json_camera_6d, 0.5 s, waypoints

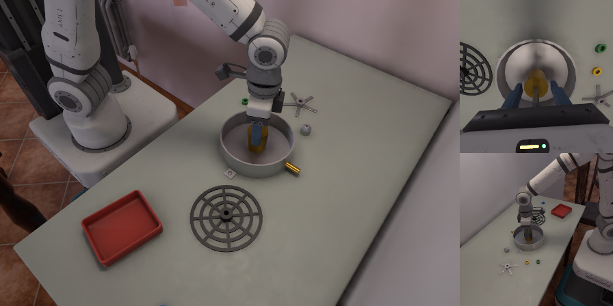R 67 -54 722, -1 63 78, 22 -76 61, 58. Camera 604, 1 -62 -79
{"arm": {"position": [0.067, -0.054, 0.722], "rotation": [-0.975, -0.181, 0.133, 0.224, -0.759, 0.611], "gripper": 0.058}}

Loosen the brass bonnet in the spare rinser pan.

{"arm": {"position": [0.067, -0.052, 0.724], "rotation": [-0.992, -0.104, 0.070, 0.125, -0.774, 0.620], "gripper": 0.039}}
